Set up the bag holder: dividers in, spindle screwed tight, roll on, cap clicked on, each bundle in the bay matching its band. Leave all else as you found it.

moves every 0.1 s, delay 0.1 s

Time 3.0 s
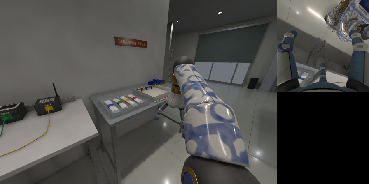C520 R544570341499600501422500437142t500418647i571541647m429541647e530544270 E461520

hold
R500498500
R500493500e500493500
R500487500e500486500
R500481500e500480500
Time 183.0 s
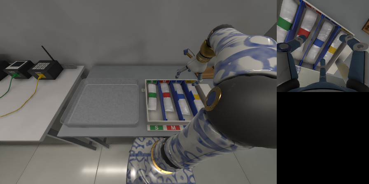C552 R573589355501596527600499498100t500442647i550529647m450529647e539531264 E500552

R485455502505500501500e490500493
R489466502504500500500
R493479501503500500500
R495488501
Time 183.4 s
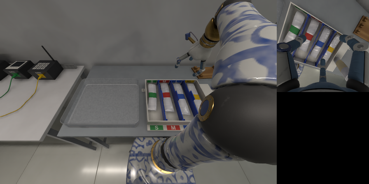C552 R568574356501594533600500498100t500442647i550529647m450529647e536531262 E500552

R498493500
R499497500
R500499500501500500500
hold
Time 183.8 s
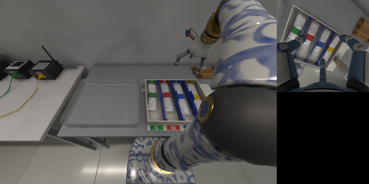C552 R567572356500594534600500498100t500442647i550529647m450529647e536531262 E500552

hold
hold
hold
hold
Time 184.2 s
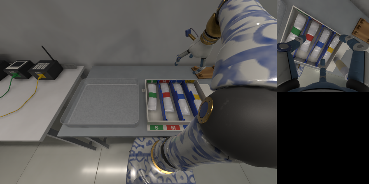C552 R567572356501594534600500498100t500442647i550529647m450529647e536531262 E500552

hold
hold
hold
hold
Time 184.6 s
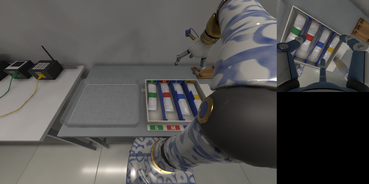C552 R567572356501594534600500498100t500442647i550529647m450529647e536531262 E500552

done
